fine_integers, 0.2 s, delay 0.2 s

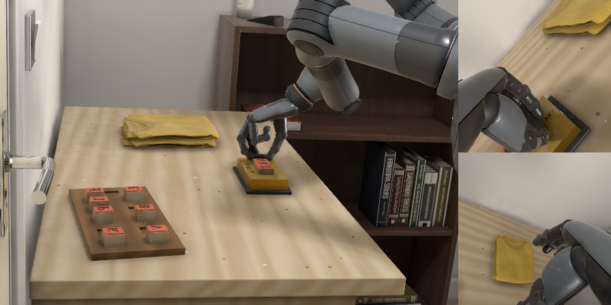R 542 -314 398, 0 0 -100, 100 0 0, 96, tips 17 -13 122, 29 106 123, 6 107 125, -18 107 121. L 512 -159 52, 7 4 -100, -99 -13 -8, 19, tips 17 -27 123, 24 -57 123, 6 -69 125, -13 -42 57. Camera 210 1409 500, 22 -94 -27, -97 -25 7
54210,-31391,39849,-22213,-22209,-2,9600,1684,-1269,12194,2906,10595,12350,560,10699,12462,-1797,10678,12109,51241,-15945,5195,-23052,20188,-433,1922,1738,-2745,12312,2445,-5722,12326,560,-6913,12543,-1347,-4197,5694

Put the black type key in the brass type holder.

54217,-31369,39844,-22205,-22219,5,9600,1682,-1266,12195,2905,10594,12351,560,10697,12462,-1797,10676,12109,51412,-15905,4612,-23449,20536,20,465,1686,-3798,12037,2463,-5715,12327,560,-5819,12204,-1325,-4121,5759
